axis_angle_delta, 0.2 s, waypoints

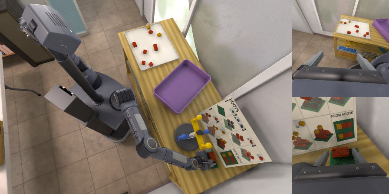R 88 -890 67, 59 -60 -54, -72 -70 0, 76. L 217 423 318, 71 -34 -62, -43 -90 0, 110. Base. Camera -153 -482 1156, 31 18 -94, 56 -83 2

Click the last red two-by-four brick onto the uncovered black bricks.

right position: -2.4 2.0 1.8; rotation: -0.13 -0.12 -0.98 2.5
left position: 0.0 0.0 0.0
base: 0.0 0.0 0.0
